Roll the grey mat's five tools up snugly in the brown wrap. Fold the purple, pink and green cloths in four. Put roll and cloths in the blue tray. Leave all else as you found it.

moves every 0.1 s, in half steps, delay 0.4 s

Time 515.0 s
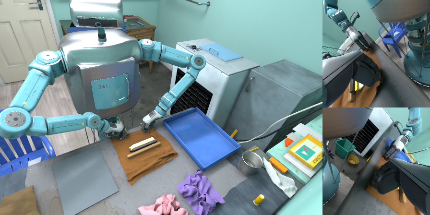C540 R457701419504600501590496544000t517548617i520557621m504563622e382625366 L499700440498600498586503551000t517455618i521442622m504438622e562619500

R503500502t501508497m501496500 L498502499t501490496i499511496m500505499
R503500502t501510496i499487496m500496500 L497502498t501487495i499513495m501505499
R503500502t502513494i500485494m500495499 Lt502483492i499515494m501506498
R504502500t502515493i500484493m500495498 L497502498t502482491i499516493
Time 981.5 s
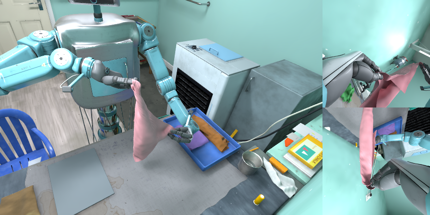C540 R486577369582471450555566551000t514542625i521550625m503546624e367591369 L524640380414458470459519589000t517460625i523450626m503455624e520642471

R501508489465506496500 L496508491503500495500
R500506491465506496500 L498508492501500494500e504480477
R500508491465508496500 L498508492501502494500e505472471
R500508491464508498500 L499506493501502494500e505474475
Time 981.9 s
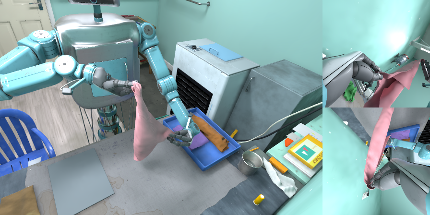C540 R487578367579457457558576531000t514542625i521550625m503546624e367594369 L524643377413461470461520590000t517460625i523450626m503455624e521637465

R500506491466508499500 L498504495e504480484
R498506495466508499500 L497502496502500497500e502488492
R498508495466510499500 L498502499503500495500e501492498
R498508495466510499500 L500500500501502494500e503500504
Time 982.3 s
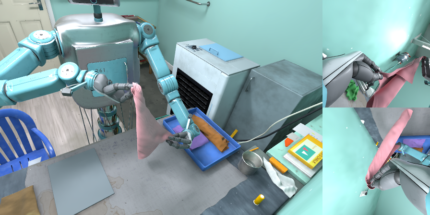C540 R487579366576445466560579508000t514542625i521550625m503546625e368599370 L523645376411465470462520590000t517460625i523450626m503455624e521633461

R498506495466510499500 L500502500501502494500e503506506
R497506496466510499500 L503502499501500494500e502512513
R495506497466510499500 L502498501501500494500e500514516
R495508497466512499500 L501498503501500494500
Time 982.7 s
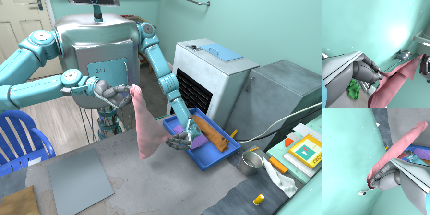C540 R487580365575438475561579487000t514542625i521550625m503546625e368603371 L523645375410468470463520591000t517460625i523450626m503455624e522630458

R495508497466512499500 L501500503501502494500
R494508499466512499500 L501500503501502494500
R492506498466514499500 L500498504500502491500
R490506497468514500500 L499498506500500491500
